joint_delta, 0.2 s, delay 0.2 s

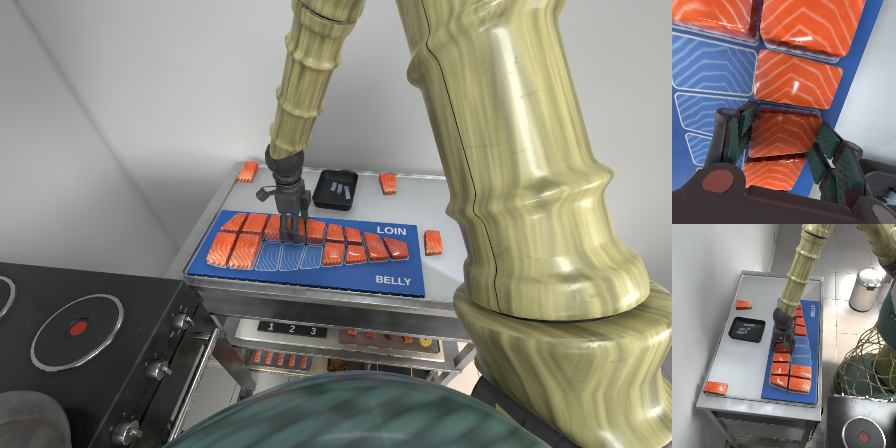R joints 139 1 11 114 -18 -26 -32, 670 -137 37, 0 0 -100, 83 -56 1, 72. Torso joints 627. Base. Head -23 46. Camera 124 -31 617, 64 -27 -72, -39 -92 0

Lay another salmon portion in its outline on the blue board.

R499500499500499501500515 B500500500 E499500
